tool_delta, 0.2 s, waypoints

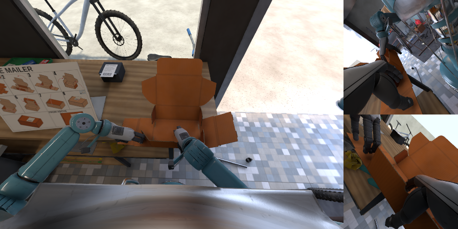R 37 578 212, -1 100 4, -25 -4 97, 78, tips 15 0 125, 21 93 125, 4 94 124. L -176 565 218, 13 99 11, -99 13 2, 56, tips 15 -11 124, 21 -82 125, 5 -82 126. Base. Head 1 57. Camera 593, 0 84 54, 100 0 0

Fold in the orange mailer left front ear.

R501496509504500499499t500500500i500500501m500500502 L479471504500509499501t500500500i499500500m500500500
